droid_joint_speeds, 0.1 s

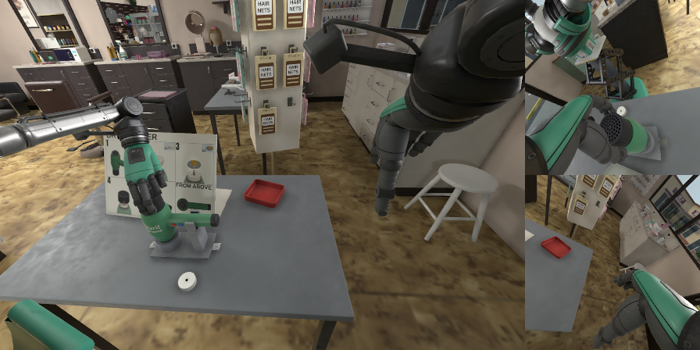R joints 121 35 -84 120 -100 94 -96, 425 -24 355, 0 0 -100, 100 0 0, 96, tips 15 -12 123, 21 106 124, 4 106 125, -13 107 122, -28 104 102. L joints 122 73 -123 74 126 -109 -133, 397 466 192, -1 0 -100, 69 72 -1, 65, tips 15 -6 125, 24 -87 125, 6 -87 126, -10 -40 66, -21 -39 59. Torso joints 237. Base. Camera 144 34 544, 74 33 -59, 37 -93 -5

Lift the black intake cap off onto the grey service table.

[0.00, -0.01, 0.00, -0.01, 0.00, 0.00, 0.00, 0.00, 0.000, 0.000, 0.000, 0.000, 0.000, 0.000, 0.000, 0.000, 0.000, 0.000, 0.000, 0.000, 0.000, 0.000, 0.000, 0.00, 0.00, 0.01, -0.03, 0.03, 0.00, 0.04, 0.39, 0.000, -0.020, 0.000, 0.000, 0.020, 0.000, 0.000, 0.020, 0.000, 0.000, 0.000, 0.000, 0.000, 0.000, 0.000, 0.000, 0.000, 0.000, 0.00]
